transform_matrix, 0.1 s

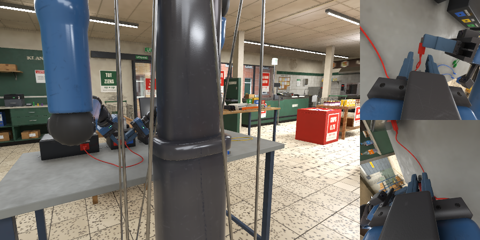R 480 7 83, 3 82 -57, 0 -57 -82, 12. L 434 35 100, 34 -54 -77, 0 -82 57, 32. Base. Camera -471 221 320, 86 -48 -15, -49 -87 -1
right matrix: 0.999 0.005 0.034 0.480 -0.025 -0.570 0.821 0.007 0.024 -0.821 -0.570 0.083; gripper: 0.012
left matrix: 0.941 0.002 0.340 0.434 0.196 -0.820 -0.538 0.035 0.277 0.573 -0.771 0.100; gripper: 0.032
base: 0.000 0.000 0.000

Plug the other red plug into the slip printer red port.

right matrix: 0.999 0.005 0.034 0.479 -0.025 -0.571 0.821 0.007 0.024 -0.821 -0.570 0.083; gripper: 0.000
left matrix: 0.940 0.002 0.340 0.435 0.196 -0.820 -0.538 0.034 0.278 0.572 -0.772 0.099
